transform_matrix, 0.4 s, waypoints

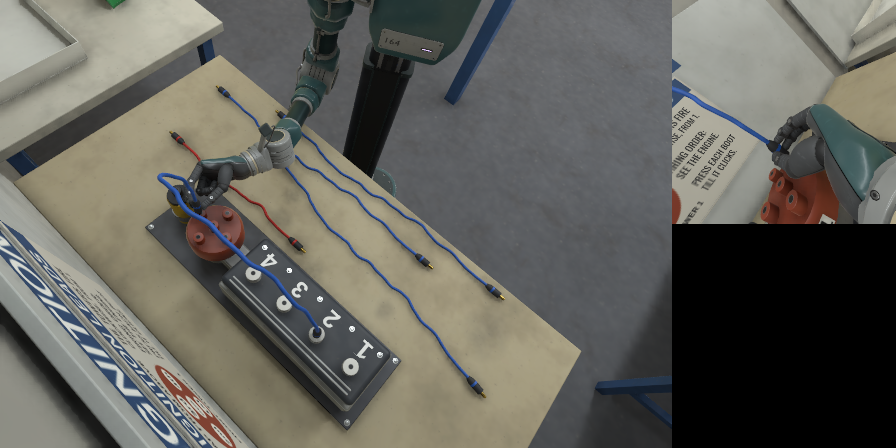R 502 -341 162, 99 -10 -4, -10 -99 4, 9, tips 17 34 124, 24 58 125, 7 58 125, -10 43 56, -22 42 51. Base. Camera 846 -66 930, -43 2 -90, -20 97 12
matrix: 0.041 -0.095 0.995 0.502 0.033 -0.995 -0.097 -0.341 0.999 0.037 -0.037 0.162; gripper: 0.009; thumb: 0.017 0.034 0.124; index: 0.024 0.058 0.125; middle: 0.007 0.058 0.125; ring: -0.010 0.043 0.056; little: -0.022 0.042 0.051
base: 0.000 0.000 0.000

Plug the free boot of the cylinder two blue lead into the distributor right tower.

matrix: 0.047 -0.094 0.994 0.503 0.030 -0.995 -0.096 -0.341 0.998 0.035 -0.044 0.162; gripper: 0.000; thumb: 0.018 0.060 0.113; index: 0.021 0.045 0.120; middle: 0.006 0.047 0.121
